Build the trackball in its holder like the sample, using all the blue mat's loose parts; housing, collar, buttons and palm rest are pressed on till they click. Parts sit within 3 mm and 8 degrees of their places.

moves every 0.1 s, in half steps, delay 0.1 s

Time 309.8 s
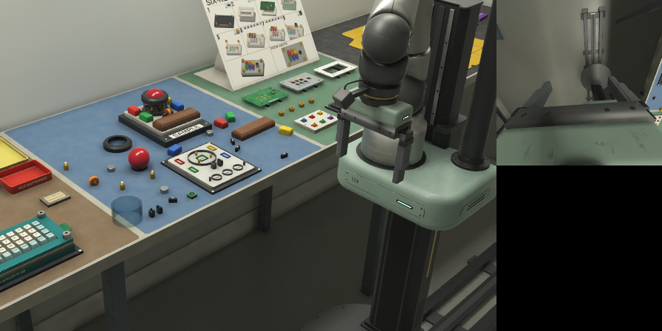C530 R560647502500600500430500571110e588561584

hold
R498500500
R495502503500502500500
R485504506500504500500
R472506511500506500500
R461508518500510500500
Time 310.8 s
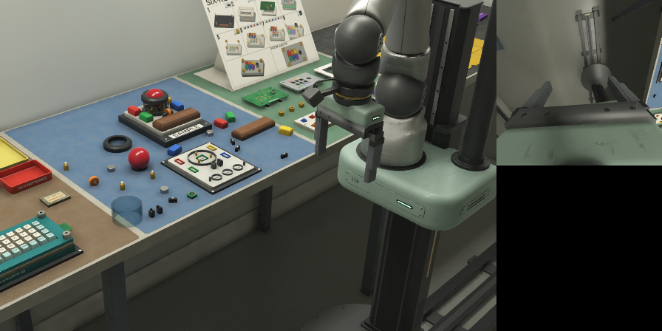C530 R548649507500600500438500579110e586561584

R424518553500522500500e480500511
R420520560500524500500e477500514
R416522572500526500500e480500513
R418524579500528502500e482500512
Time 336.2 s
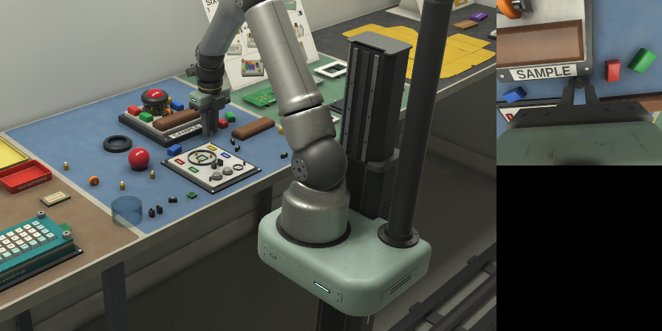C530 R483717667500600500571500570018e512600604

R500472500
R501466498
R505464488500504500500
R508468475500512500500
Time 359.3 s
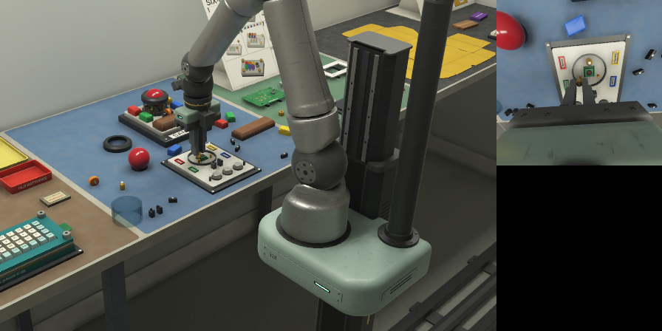C530 R478708623500600500571500570011e520585575

hold
hold
R498504500
R498506500
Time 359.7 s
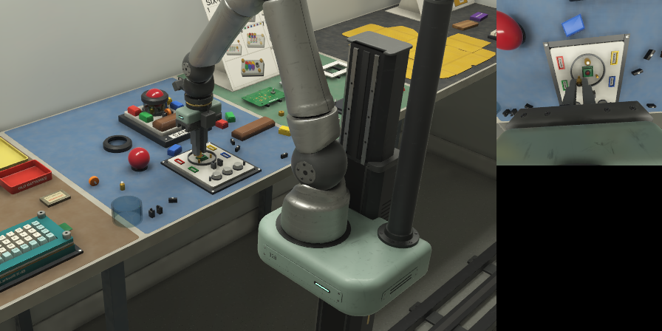C530 R479709623500600500571500570011e520585576

R498508500
R500506500
R500506500
R500506500
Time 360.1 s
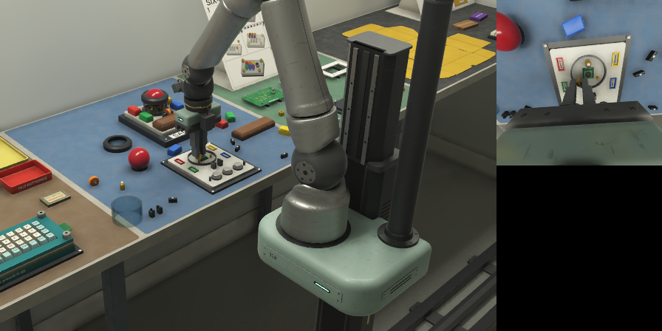C530 R479710623500600500571500570011e519585576

R500510500
R500510498
R500510498
R500508498
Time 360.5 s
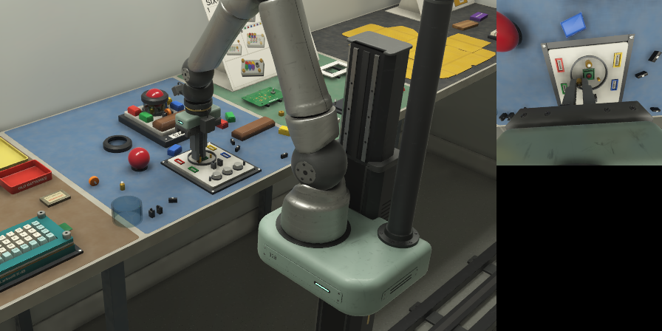C530 R478712623500600500571500570011e518586577

hold
R500502500
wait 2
R500502500500498500510
hold
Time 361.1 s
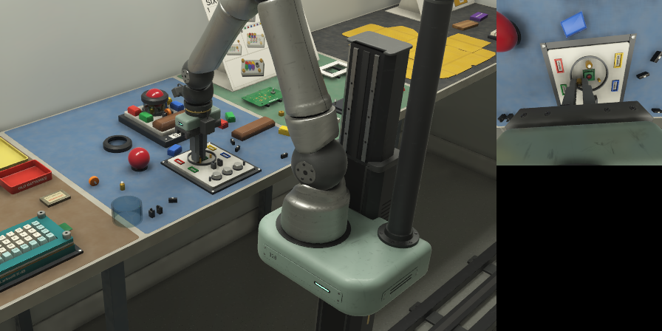C530 R478713623500600500571500570011e517586578

hold
R500500500
R500494500
R500488500
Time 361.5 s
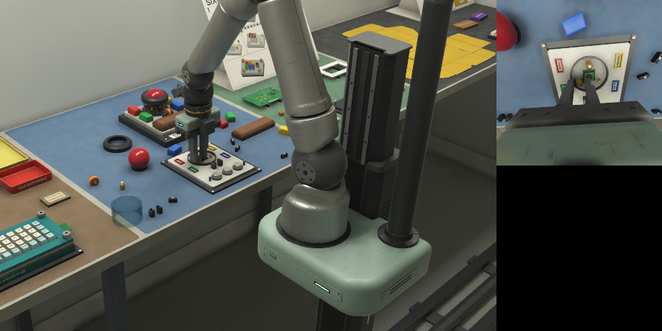C530 R478713623500600500571500571021e517586578

R500482500
R498476499
R490476494
R483482488
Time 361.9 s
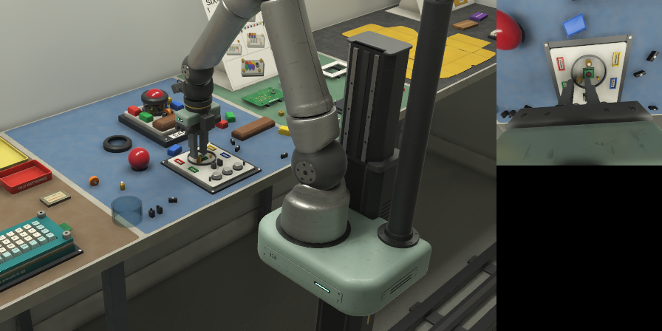C530 R478709623500600500571500571021e519585576

R466490477
R446496466
R430502455
R417504448e468510497
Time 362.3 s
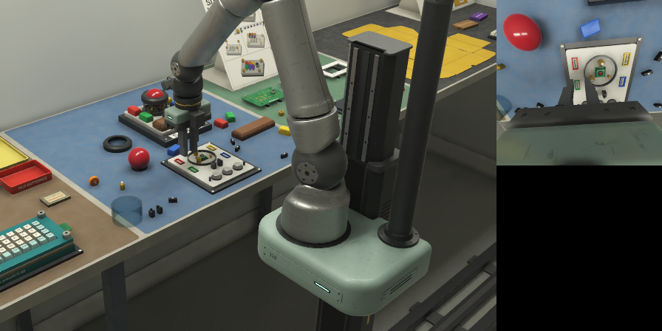C530 R471707617500600500571500571021e518585573

R412506441
R410506442500502502500
R412506441
R419506447
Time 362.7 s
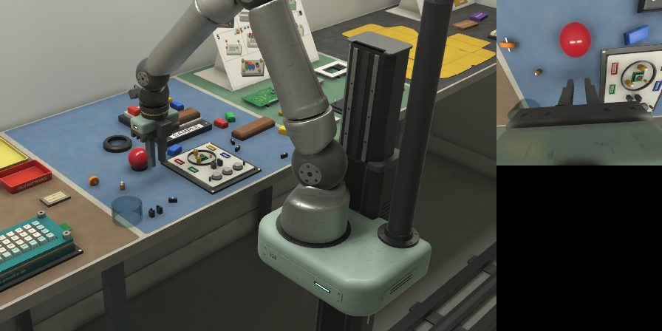C530 R451708605500600500571500570021e509588572

R434506456
R451504467
R468504479
R483502490
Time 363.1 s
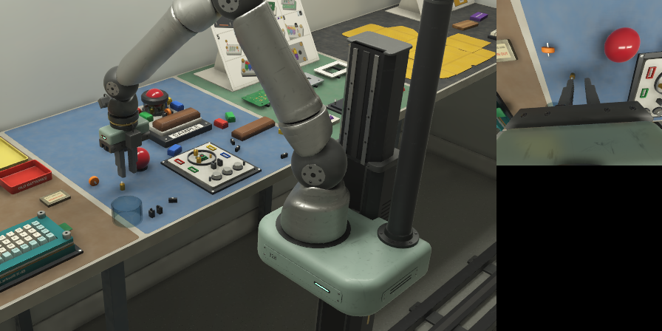C530 R437709595500600500571500570021e501592569

R493502496
hold
hold
hold
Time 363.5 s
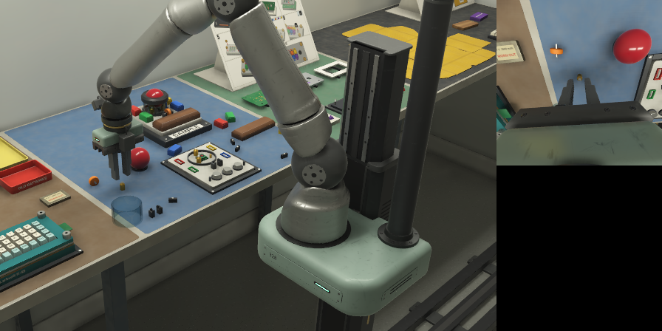C530 R434710594500600500571500570021e499592569

R502510501500500500504
R502520501
R502526500
R502526500
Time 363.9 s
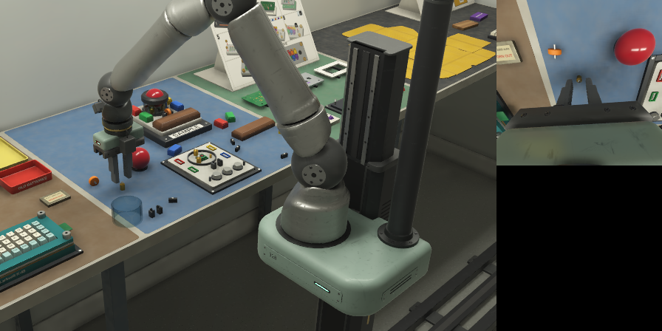C530 R434712594500600500571500570025e498593569

R500520500
R500512500
hold
hold
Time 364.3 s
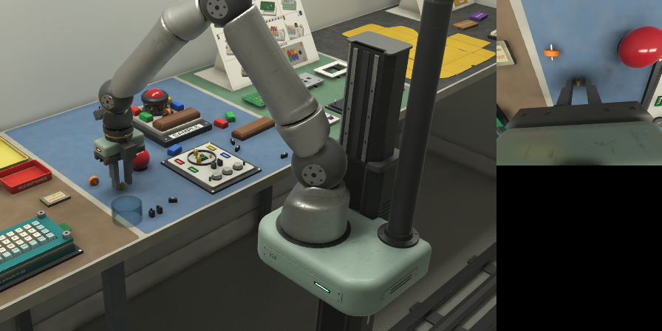C530 R435716594500600500571500570025e496595570

hold
R500500500500500500483
hold
hold
hold
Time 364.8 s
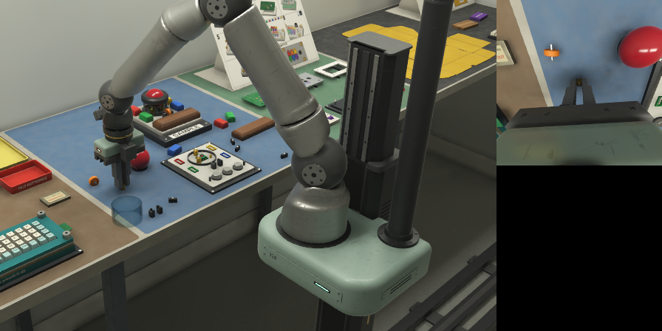C530 R435716594500600500571500570011e496595570

R500496502
R502488501500500500506
R510478506
R522468515
R540462528
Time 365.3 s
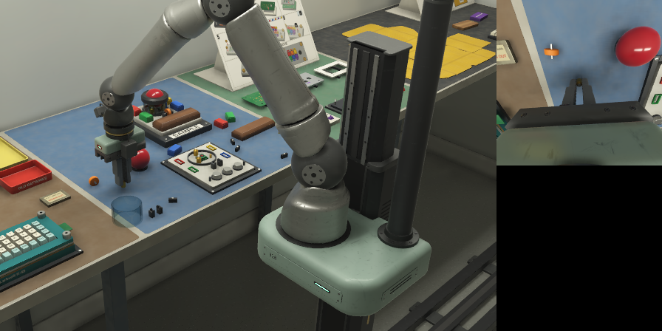C530 R436714594500600500571500570011e498593570

R557462542
R572470553
R584480560
R589488563
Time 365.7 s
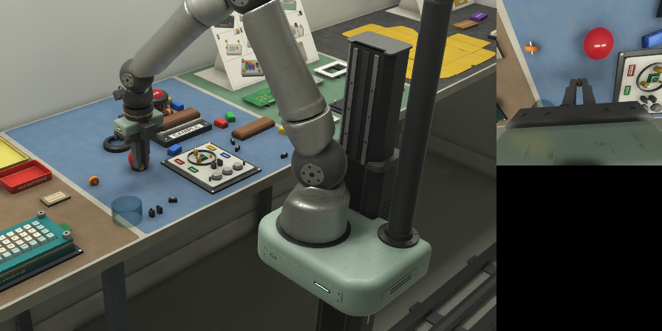C530 R448706603499600500571500570011e508588570

R589496563
R587500563
R587500563
R581502556
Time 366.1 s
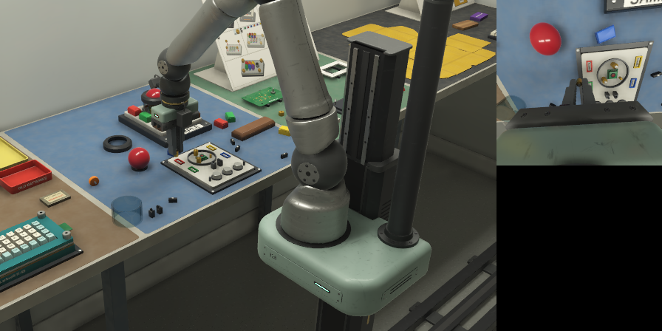C530 R467704617499600500571500570011e518585573

R571504549
R554508538
R535516526
R520518514e498504519
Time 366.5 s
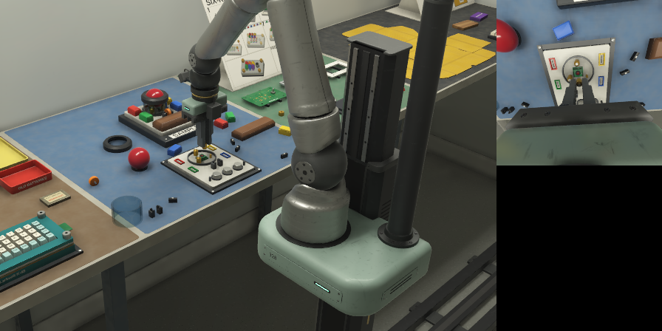C530 R483705628499600500571500570011e523584575

R508516506e499504515
R502510501
hold
hold
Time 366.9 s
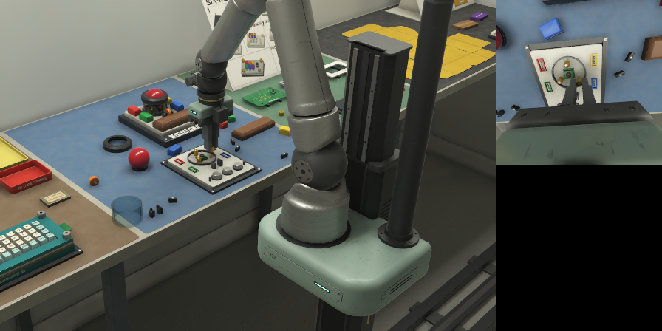C530 R486709630500600500571500570011e522585578

hold
R498504500
R498506499
R500506498
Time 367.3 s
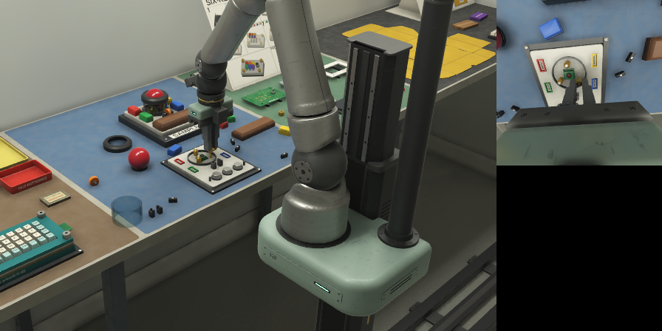C530 R486709630500600500571500570011e522585578

R500506498
R500506500
R500506500
R500508500
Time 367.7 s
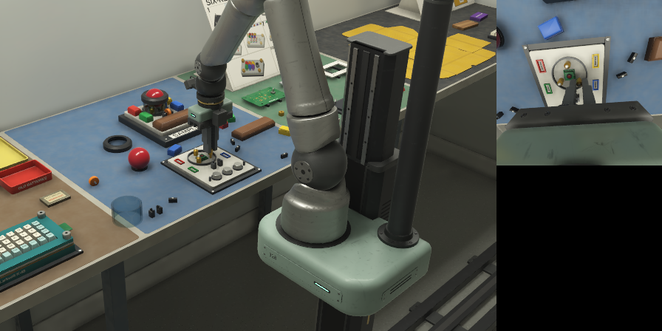C530 R486711630500600500571500570011e521586579

R500512500
R502510501
R502508500
hold
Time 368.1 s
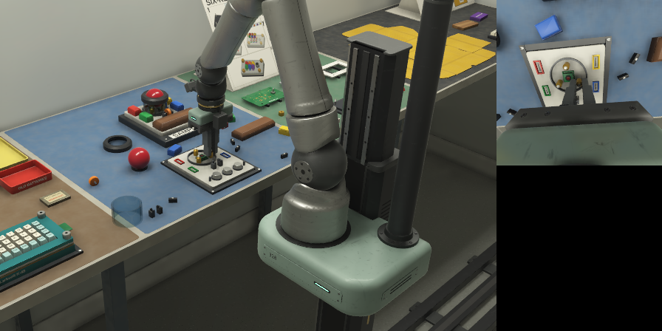C530 R486713630500600500571500570011e520586580

R500502500
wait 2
R500500500500500500510
R500500500500500500509
hold
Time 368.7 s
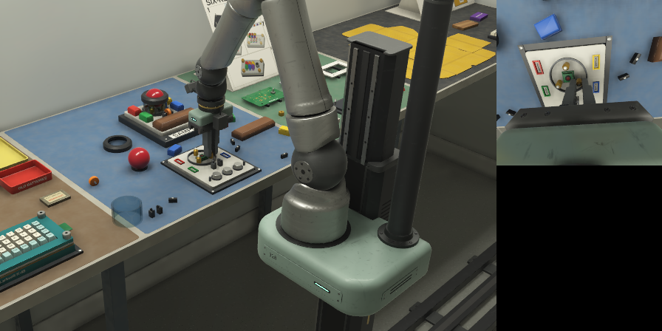C530 R486713630500600500571500570021e520586581

hold
R500496500
R500490500
R500482502
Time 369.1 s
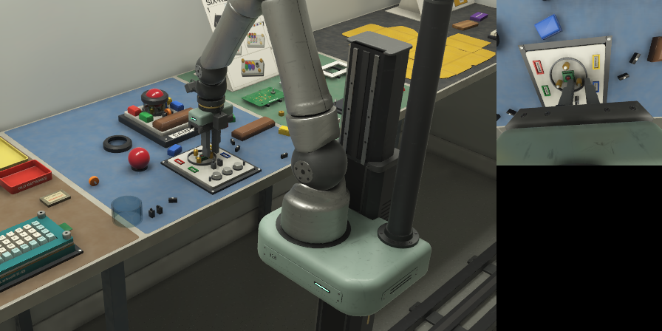C530 R486713630500600500571500570020e520586580

R500474502
R504474509500504500500
R511482522500510500500
R520494540500518500500
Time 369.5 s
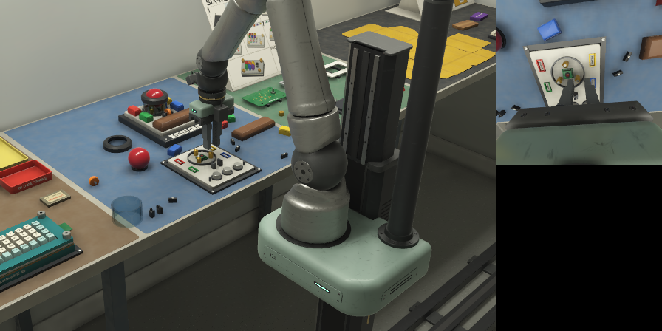C530 R487708631500600500573500568020e523585578

R532502556498526500500
R537510567498530500500
R538514573500532500500
R534516566502530500500
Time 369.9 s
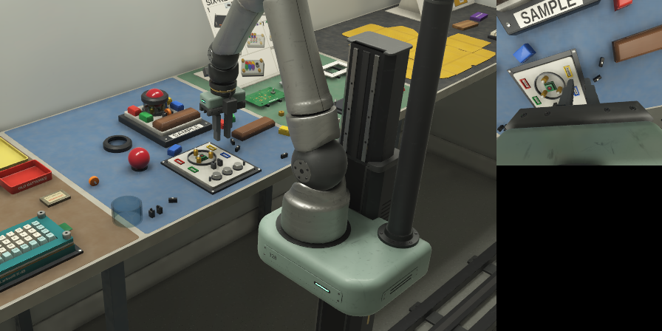C530 R494709644499600499585501552020e521587584

R529516553501524498500
R519514537500516500500
R509510520500508500500
R504504507500504500500
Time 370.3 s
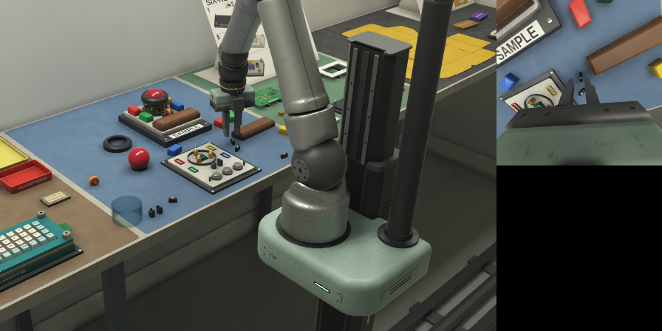C530 R499712655500600500593500538020e519591592

R500502502
hold
hold
hold
hold
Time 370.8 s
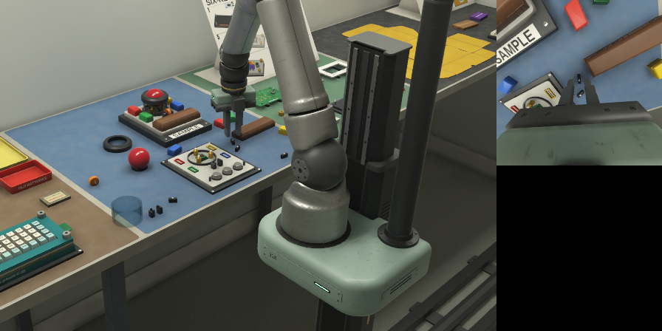C530 R499712655500600500593500537020e518591593

R500508498
R500516498
R500520498
R500520500
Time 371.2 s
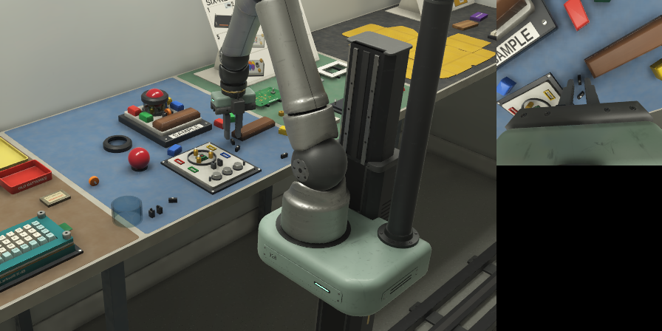C530 R499715655500600500593500537020e518592593

R500516500
R500510500
hold
hold
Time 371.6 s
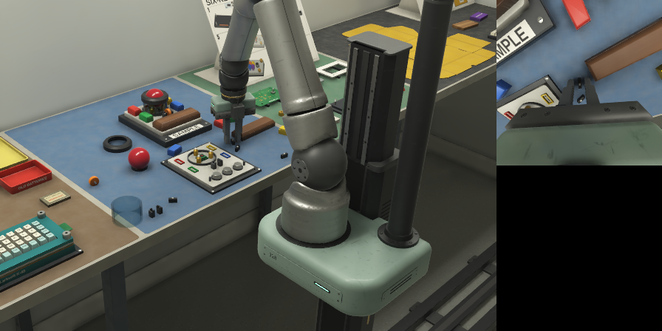C530 R499717655500600500593500537020e517593595

hold
R500500500500500500486
hold
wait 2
R500496500
